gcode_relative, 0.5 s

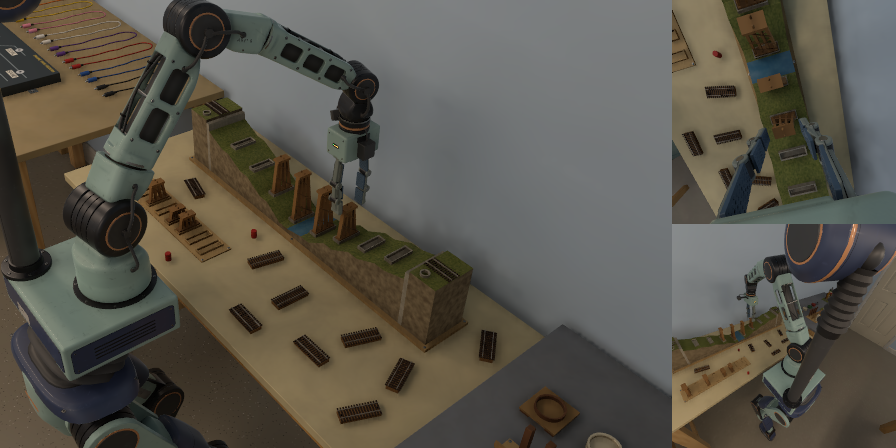R 552 -59 167, 1 -1 -100, 100 0 1, 54. Base. Camera -370 -1013 1112, 54 58 -61, 76 -65 6

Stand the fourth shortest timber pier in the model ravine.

G91 G1 X-36.4 Y85.0 Z34.8
